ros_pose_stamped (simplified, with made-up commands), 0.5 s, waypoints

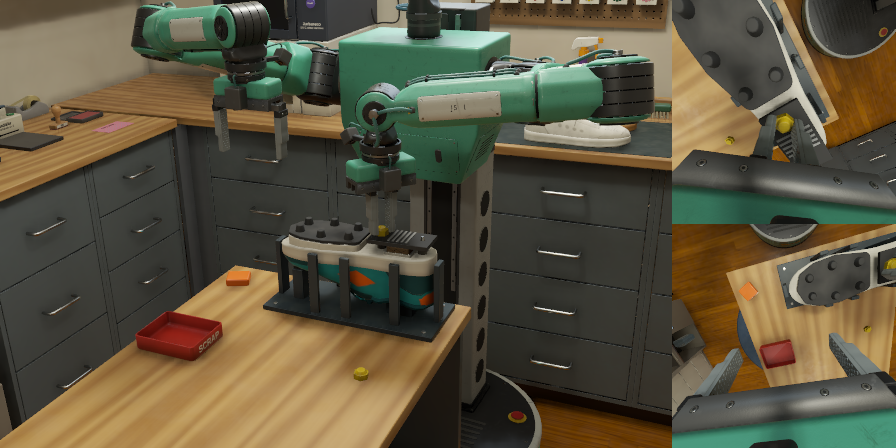R 569 -99 1157, 0 0 -100, 0 100 0, 110. L 507 118 1023, 1 0 -100, -80 60 0, 21. Base. Camera 1653 691 1547, -80 -47 -37, -49 87 -4
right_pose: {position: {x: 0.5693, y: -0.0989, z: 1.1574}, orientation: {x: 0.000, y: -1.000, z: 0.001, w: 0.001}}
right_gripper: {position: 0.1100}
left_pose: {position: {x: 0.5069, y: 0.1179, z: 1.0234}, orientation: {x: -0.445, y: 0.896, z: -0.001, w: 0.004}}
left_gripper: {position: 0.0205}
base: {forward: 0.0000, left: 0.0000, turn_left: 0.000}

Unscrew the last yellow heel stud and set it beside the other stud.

right_pose: {position: {x: 0.5693, y: -0.0992, z: 1.1571}, orientation: {x: 0.000, y: -1.000, z: 0.000, w: 0.000}}
left_pose: {position: {x: 0.5063, y: 0.1174, z: 1.0235}, orientation: {x: -0.593, y: 0.805, z: 0.000, w: 0.003}}
left_gripper: {position: 0.0000}
base: {forward: -0.0001, left: 0.0000, turn_left: 0.000}
